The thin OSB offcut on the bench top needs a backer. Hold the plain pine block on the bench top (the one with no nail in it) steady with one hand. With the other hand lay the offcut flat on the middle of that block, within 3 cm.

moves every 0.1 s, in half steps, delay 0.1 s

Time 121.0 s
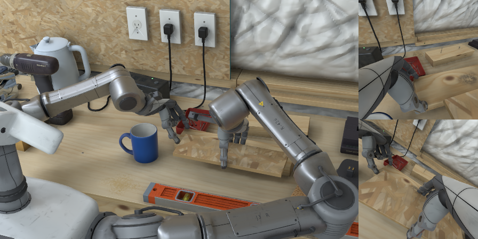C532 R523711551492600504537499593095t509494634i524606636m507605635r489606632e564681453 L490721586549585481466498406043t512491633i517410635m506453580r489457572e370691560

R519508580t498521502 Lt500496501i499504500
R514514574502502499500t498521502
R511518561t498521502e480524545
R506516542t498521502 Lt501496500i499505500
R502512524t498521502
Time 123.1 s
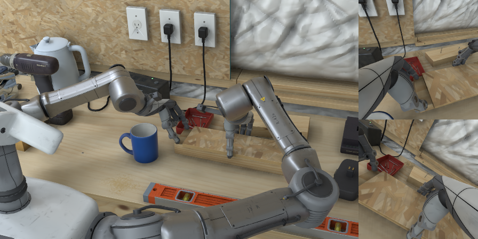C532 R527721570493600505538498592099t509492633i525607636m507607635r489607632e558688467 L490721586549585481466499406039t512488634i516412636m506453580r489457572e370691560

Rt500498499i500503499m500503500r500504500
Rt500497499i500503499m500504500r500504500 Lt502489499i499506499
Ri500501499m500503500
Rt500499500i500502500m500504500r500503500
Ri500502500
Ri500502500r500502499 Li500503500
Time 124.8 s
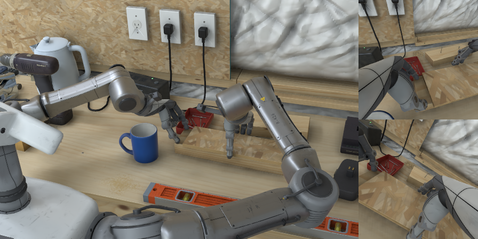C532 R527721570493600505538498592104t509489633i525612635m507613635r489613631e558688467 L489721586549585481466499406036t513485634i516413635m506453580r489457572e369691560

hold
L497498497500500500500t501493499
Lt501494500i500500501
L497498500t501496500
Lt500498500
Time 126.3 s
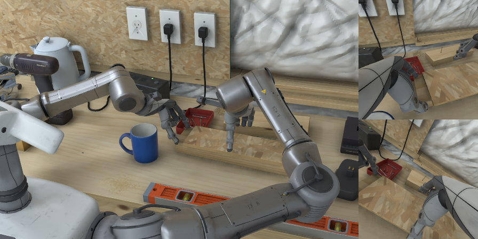C532 R527712570493600505538498592104t508483630i525614634m506619632r488619628e558683467 L489720586549585480466498406047t512492634i516405635m506453580r489457572e370690560

R504432473511498507500i500505497 L490470498
R506430459516498510500i500504497 L488458494
R506434451522496511500t500500499i501504497 L484452493503500500500
R509442444524496514500t500501500i501504498 L482450491506500501500
R511448437523496515500i501504497 L483454488507500502500
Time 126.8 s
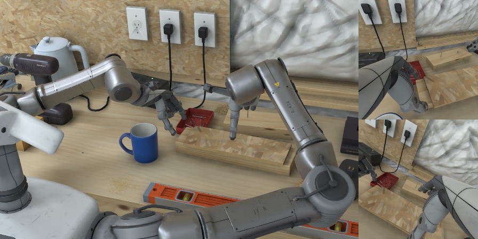C532 R529695560484596521536486592104t508483629i525614634m506619632r488619628e564679452 L486710585549585482466499406046t512492634i516406635m506453580r489457572e367684561

R511454434523496515500i500504497e519506410 L481454487507500502500
R513460433523498515500i500505497 L479456484506500501500
R510470440520498512500i500505497 L482458481506500501500
R508476450516496510500i500505497 L480462482507500502500
R505484465511498507500i500504498 L485472484
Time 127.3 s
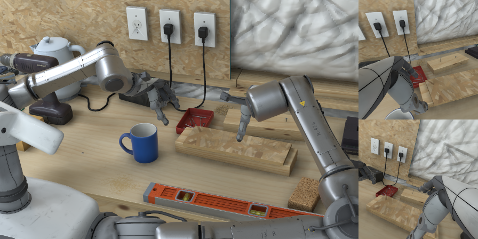C532 R532685544472588539536472589104t508484630i524615634m506619632r488619628e568677426 L482699581548587487467505406046t512492634i516406635m506453580r489457572e364677562

R502490477507500505500i500504498 L488482489
R498496488i501504498
R499498496i501504497 L496496498
Ri501505497
Ri500505497
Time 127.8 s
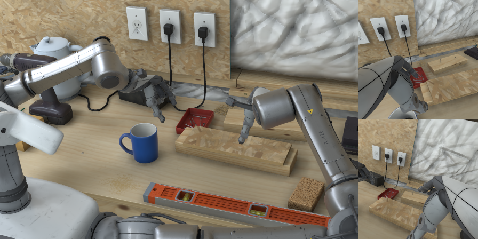C532 R533684542470586541537471588104t508484630i525614634m506619632r488619628e568676421 L481696580548587487466505406046t512492634i516406635m506453580r489457572e363675562

Ri500504497
Ri500504498
Ri500504498
Ri500504497
Ri500505497
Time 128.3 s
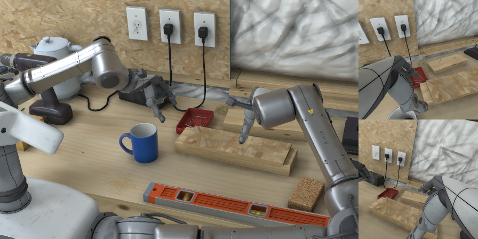C532 R533684542470586541537471588104t508484630i524614634m506619632r488619628e568676421 L481696580548587487466505406046t512492634i516406635m506453580r489457572e363675562

Ri501505497
Ri501505497
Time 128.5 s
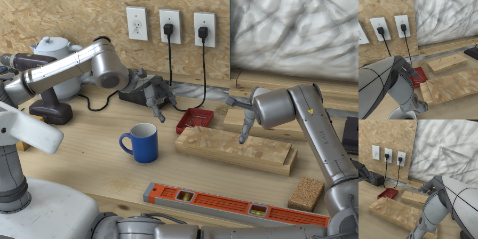C532 R533684542470586541537471588104t508484630i524615634m506619632r488619628e568676421 L481696580548587487466505406046t512492634i516406635m506453580r489457572e363675562

Ri501504498
Ri500504498
Ri500504498
Ri500504497
Ri500505497
Ri500505497
Ri500504497
Ri501504498
Ri501504498
Ri501504497
Ri500505497
Ri500505497
Ri500505497
done
